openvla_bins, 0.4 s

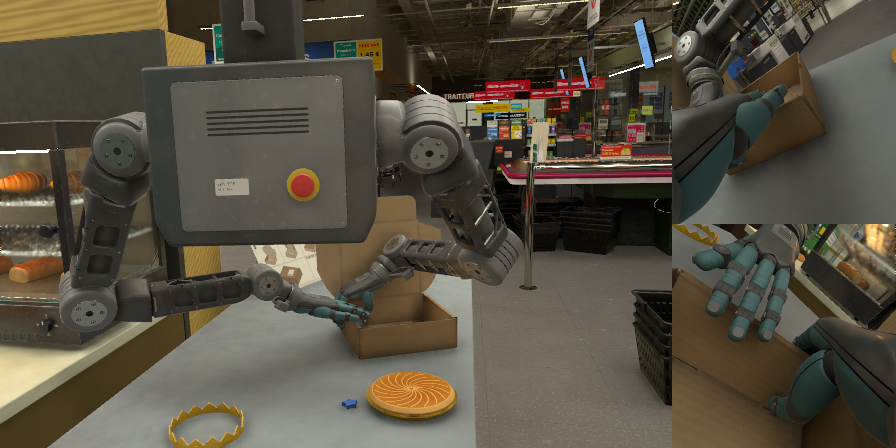R 38 253 1413, -17 98 12, -96 -14 -23, 32, tips 15 25 123, 21 71 125, 4 73 125, -13 71 122. L -8 270 1299, 28 92 28, -87 36 -34, 28, tips 56 -104 75, 27 -143 97, 4 -151 105, -18 -145 97. Base. Camera 1344, -4 -98 -17

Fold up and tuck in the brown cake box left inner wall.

127 131 128 126 127 137 32 128 131 128 128 126 127 128 126 128 128 128 128 128 128 128 128 128 128 76 128 128 128 128 128 128 128 128 128 128 128 128 128 128 128
